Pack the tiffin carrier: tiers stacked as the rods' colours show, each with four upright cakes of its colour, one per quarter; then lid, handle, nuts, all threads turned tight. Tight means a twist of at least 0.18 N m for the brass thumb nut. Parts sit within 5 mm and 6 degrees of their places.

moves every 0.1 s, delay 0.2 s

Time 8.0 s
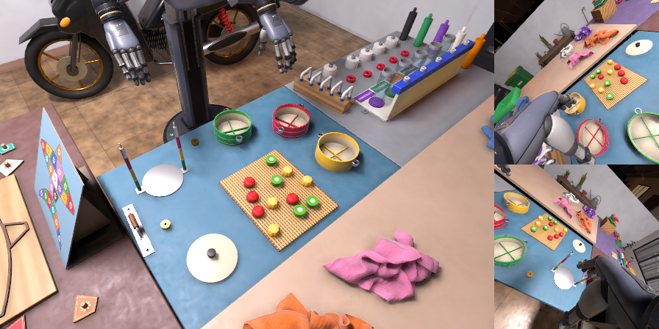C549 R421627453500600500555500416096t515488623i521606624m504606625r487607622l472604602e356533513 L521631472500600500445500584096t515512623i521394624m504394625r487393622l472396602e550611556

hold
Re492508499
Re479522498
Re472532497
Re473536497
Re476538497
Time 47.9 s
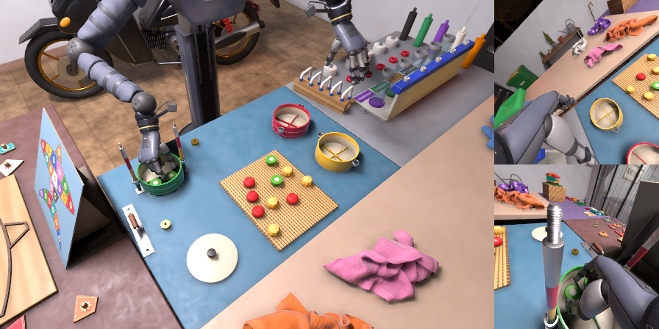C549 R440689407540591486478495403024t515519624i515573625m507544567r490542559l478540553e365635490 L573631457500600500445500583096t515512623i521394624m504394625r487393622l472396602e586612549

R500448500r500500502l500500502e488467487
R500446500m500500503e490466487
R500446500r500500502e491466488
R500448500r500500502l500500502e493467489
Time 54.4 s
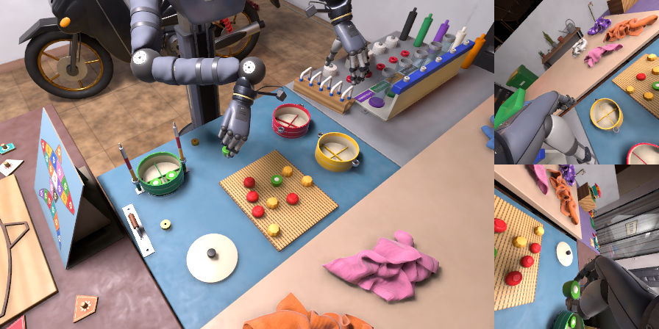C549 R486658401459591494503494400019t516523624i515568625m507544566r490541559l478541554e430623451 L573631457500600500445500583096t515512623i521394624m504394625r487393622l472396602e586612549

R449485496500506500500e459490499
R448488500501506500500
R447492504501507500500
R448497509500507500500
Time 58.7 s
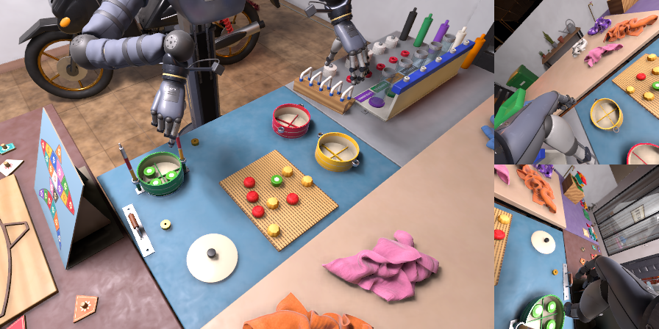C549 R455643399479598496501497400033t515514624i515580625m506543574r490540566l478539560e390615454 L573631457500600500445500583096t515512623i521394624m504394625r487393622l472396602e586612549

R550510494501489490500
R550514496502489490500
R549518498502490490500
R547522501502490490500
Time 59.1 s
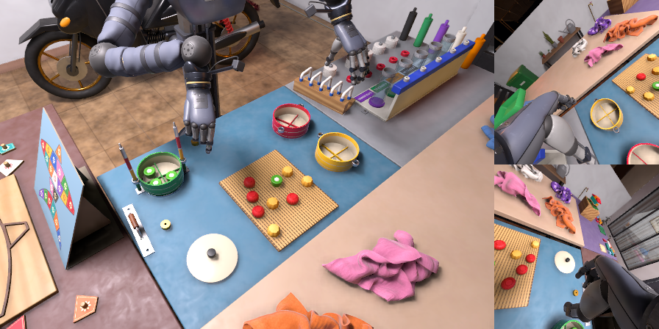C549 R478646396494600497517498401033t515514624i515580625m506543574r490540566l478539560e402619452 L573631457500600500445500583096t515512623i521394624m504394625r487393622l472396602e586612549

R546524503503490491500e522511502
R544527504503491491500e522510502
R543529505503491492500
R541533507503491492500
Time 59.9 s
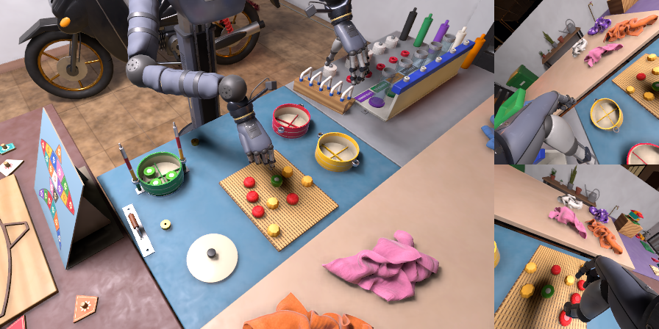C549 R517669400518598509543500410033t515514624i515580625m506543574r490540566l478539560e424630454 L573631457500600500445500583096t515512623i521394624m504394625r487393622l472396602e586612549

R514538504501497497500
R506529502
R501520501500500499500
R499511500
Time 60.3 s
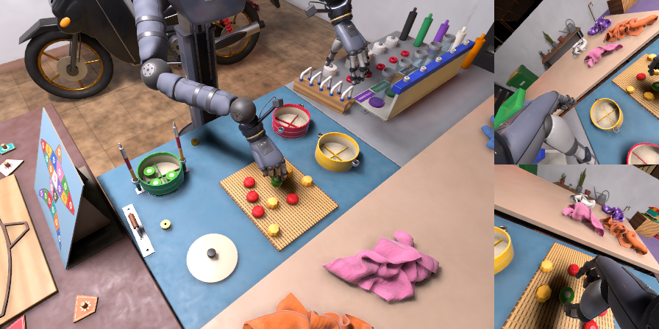C549 R525685403522597513549500413033t515514624i515580625m506543574r490540566l478539560e432635458 L574631457500600500445500583096t515512623i521394624m504394625r487393622l472396602e586612549

hold
R500500500
R500500501
hold
hold
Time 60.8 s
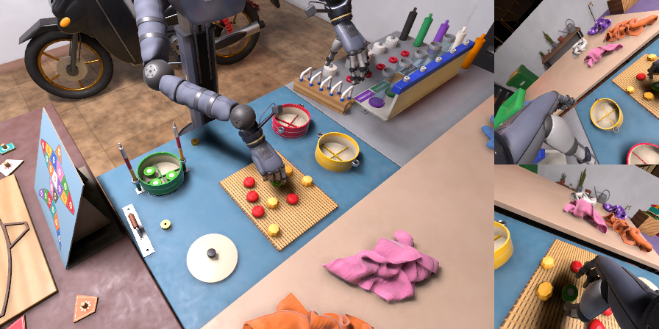C549 R525689403523597512548500413033t515513624i515580625m506543574r490540566l478539560e433637460 L573631457500600500445500583096t515512623i521394624m504394625r487393622l472396602e586612549

hold
R500505500t500505500i500495500
R500509500
R500512501t500505500i500495500
R500512500t500504500i500495500
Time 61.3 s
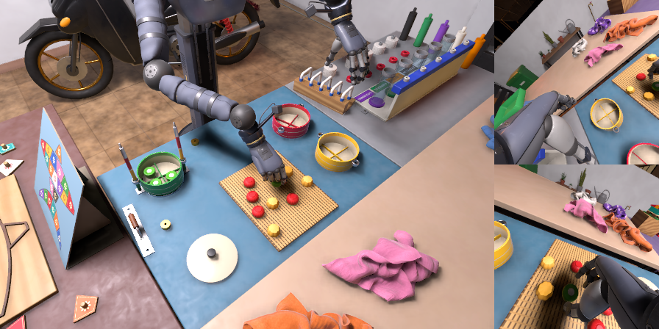C549 R525690403523597512548500412032t515514624i515579625m506543574r490540566l478539560e434637460 L573631457500600500445500583096t515512623i521394624m504394625r487393622l472396602e586612549

R500511500t500504500i500495500
R500508500i500495500
Rt500504500i500495500
Rt500501500i500498500
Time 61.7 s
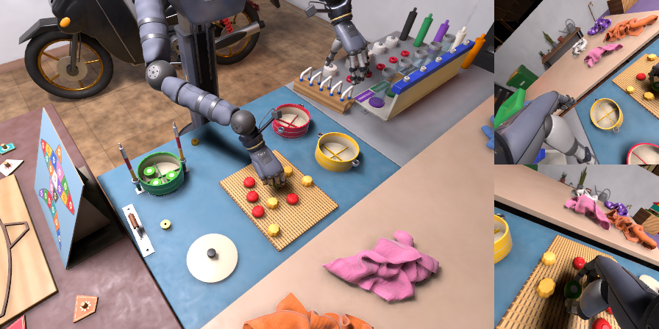C549 R526695403523597513548500413023t515520624i515573626m506543574r490540566l478539560e435639461 L573631457500600500445500583096t515512623i521394624m504394625r487393622l472396602e586612549

Rt500504499i500495499m500500498r500501498l501500498
Rm501500497r500500497
Rt500506499i500494499m501500497r500500497l501500497
Rm500500497r500500497
R499498500m500500497l500500498
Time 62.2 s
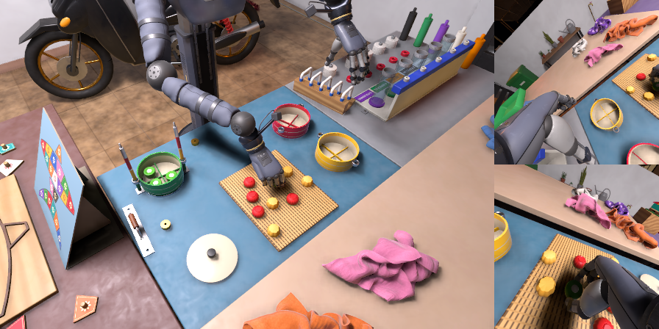C549 R525696403523597512548500413020t515521624i515570625m506543572r490540564l479539558e435639462 L573631457500600500445500583096t515512623i521394624m504394625r487393622l472396602e586612549

R499489500i501494499m500500497r500501498l500500498
R498478499r500501498l500501498
R490469494m500501498r500501498e485489489
R479465490
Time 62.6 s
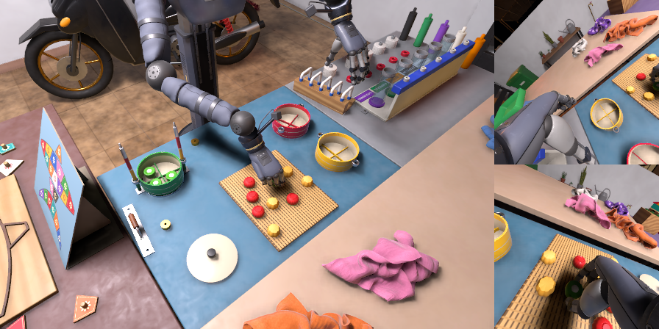C549 R525694403523597513548500413019t515522624i515570625m507544568r490540561l479539556e434639461 L574631457500600500445500583096t515512623i521394624m504394625r487393622l472396602e586612549

R467466485500499500500
R459469483500497500500
R454473484501496500500t500506499r500501499l500500499
R452476486501495500500
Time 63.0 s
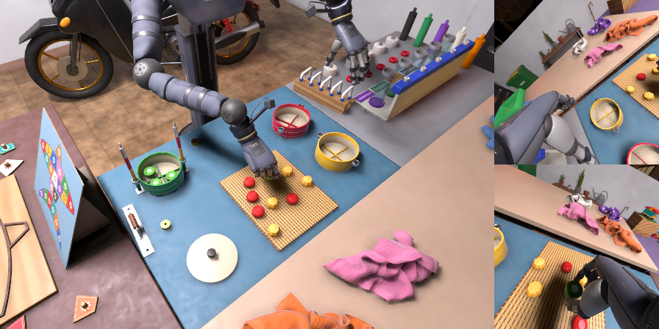C549 R517680399523597512549499413019t515522624i515569625m507544567r490541560l479540554e425634457 L574631457500600500445500583096t515512623i521394624m504394625r487393622l472396602e586612549

R450480490500494500500
R448482493500492500500
R447484497500490500500
R446486502501489500500
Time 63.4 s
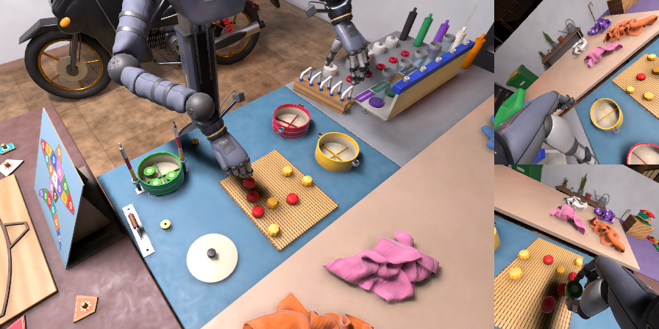C549 R497670393522597514555500416019t515523624i515569625m507544566r490542559l478540553e408629455 L574631457500600500445500583096t515512623i521394624m504394625r487393622l472396602e586612549

R447488508501487500500
R447491513500484500500
R449494519500482500500
R451497523501482500500
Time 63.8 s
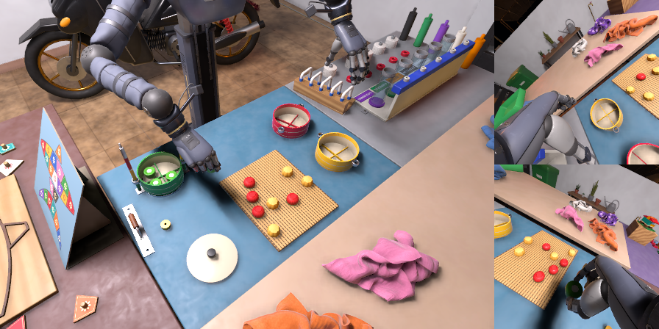C549 R473664393519597517568500426018t515523624i515569625m507544566r490542559l478540553e390623458 L573631457500600500445500583096t515512623i521394624m504394625r487393622l472396602e586612549

R455500527501481500500e467481516
R458504530500480500500
R462509531500481500500
R466514531501481501500
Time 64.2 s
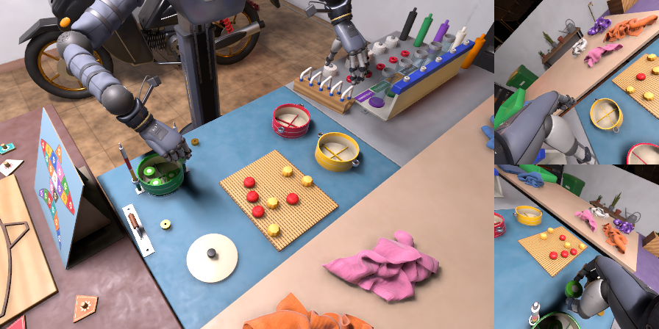C549 R452662403514597522585500447018t515523624i515569625m507544566r490542559l478540553e374616465 L573631457500600500445500583096t515512623i521394624m504394625r487393622l472396602e586612549

R473520527501484501500
R480527521501488500500
R489536512501493500500
R496543505
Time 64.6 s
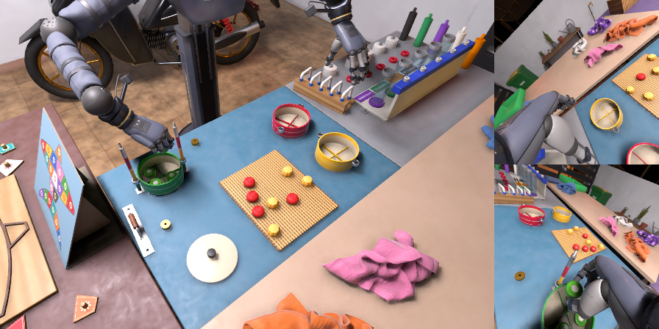C549 R437668415507597524596500472018t515524624i515569625m507544566r490542559l478540553e365610471 L573631457500600500445500583096t515512623i521394624m504394625r487393622l472396602e586612549

R500544501
R500540500t501505500i500495499
R500531500
R500521500
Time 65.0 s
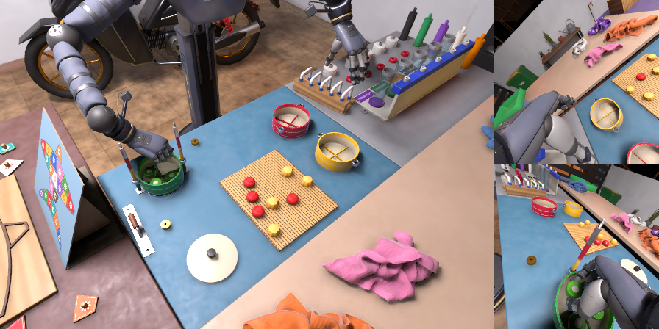C549 R434685418506596526597500478018t515524624i515568625m507544566r490542559l478540553e367617472 L573631457500600500445500583096t515512623i521394624m504394625r487393622l472396602e586612549

R500511500t501506499i500494499
R500505500
hold
hold
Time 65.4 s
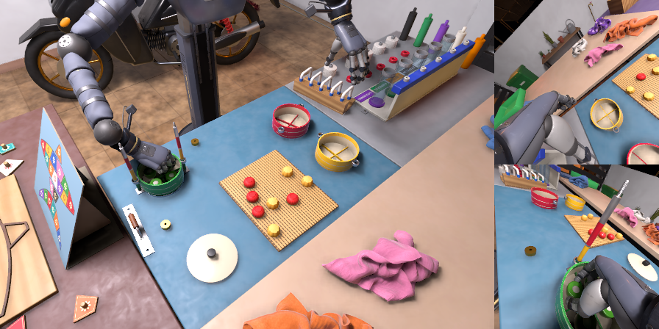C549 R434695418506596526597500478017t515524624i515568625m507544566r490542559l478540553e370623473 L573631457500600500445500583096t515512623i521394624m504394625r487393622l472396602e586612549

R500501500
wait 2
Rt500503500i501497500
R500500500t500499500i500501500
Rt500498500i500502500
R499497500t500497500i500503500
R500489500t500496500i500504500
R500479500t500493500i500508500m500500502r500500502l500500502e492485498
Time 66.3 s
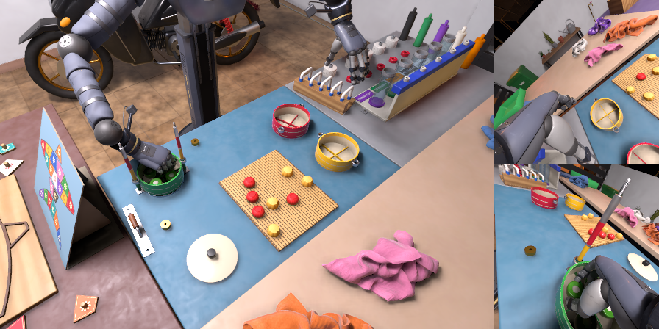C549 R434695418506597525597500478019t516523625i515569625m507544566r490542559l478540553e370623473 L573631457500600500445500583096t515512623i521394624m504394625r487393622l472396602e586612549

R500467501t500492500i500509500m500499505r500498503l500500503
R501457499499501500500m500499505r500498504l500500503
R506452495498503500500m500500505r500498503
R511452490498506500500r500500502l500500502
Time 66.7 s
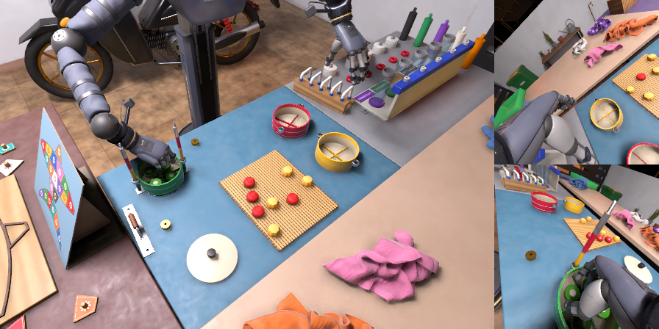C549 R434687418505597525597500478029t516516625i515577625m507544569r490541561l478540555e367618472 L573631457500600500445500583096t515512623i521394624m504394625r487393622l472396602e586612549

R515460483496511501500r500500502
R518470477494514502500r500500502
R519482474494516503500m500500501r500500502l501500501
R518491472494517503500l501499502
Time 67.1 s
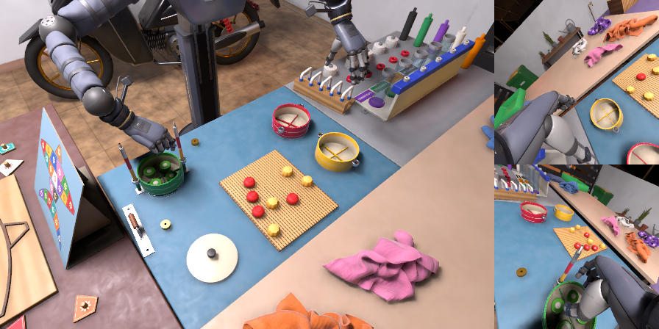C549 R438667414507598520595500468034t516513625i515580625m507544573r490540564l478540558e364609471 L573631457500600500445500583096t515512623i521394624m504394625r487393622l472396602e586612549

R516499472493517504500
R513504471493518504500
R509508471493518505500
R506511470494517505500
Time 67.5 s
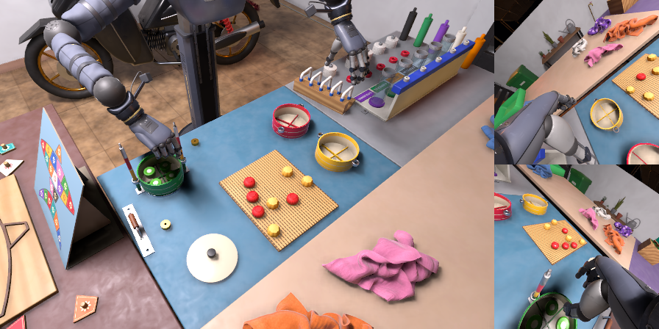C549 R446663402505599510584501446034t516513625i515580625m507544574r490540566l479539560e369612467 L573631457500600500445500583096t515512623i521394624m504394625r487393622l472396602e586612549

R502515470494517505500
R499519469494517506500
R496522469495518507500
R493525468496518507500
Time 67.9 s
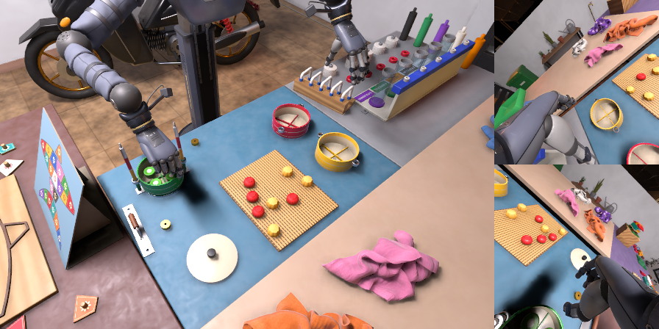C549 R448667388500600500568500426034t516513625i515580625m507544574r490540566l479539560e377617463 L573631457500600500445500583096t515512623i521394624m504394625r487393622l472396602e586612549

R490530468496517507500
R488534469496516507500
R488535474497514506500
R489534481498510505500
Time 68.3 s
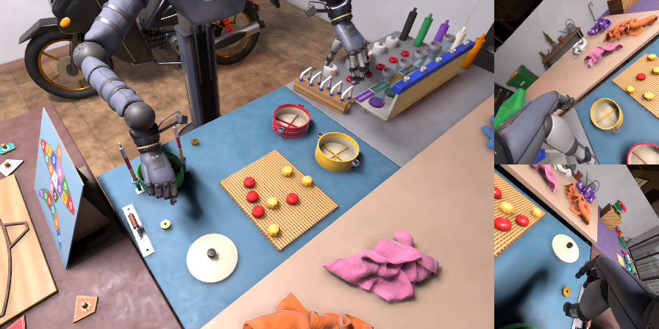C549 R446677374490599495546501411034t516513625i515580625m507544574r490540566l479539560e388624460 L573631457500600500445500583096t515512623i521394624m504394625r487393622l472396602e586612549

R493529490499506503500
R496521497499502502500
R498512500
R499506501
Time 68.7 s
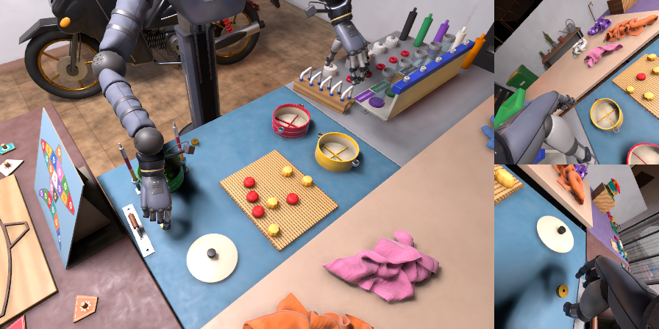C549 R442691365483598495532500405034t516513625i515580625m507544574r490540566l479539560e399629458 L574631457500600500445500583096t515512623i521394624m504394625r487393622l472396602e586612549

hold
hold
hold
R500504501500501500500t499504500i500496500
